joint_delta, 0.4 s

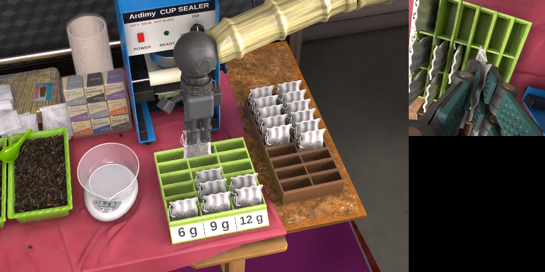R joints 123 41 60 101 112 79 11, 746 -207 178, 1 0 -100, 64 -77 1, 6. Torso joints 422. Base. Camera 235 640 1274, 34 -58 -74, -88 -48 -2

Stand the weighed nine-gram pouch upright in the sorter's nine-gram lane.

R504517503521495509495498 B500500500
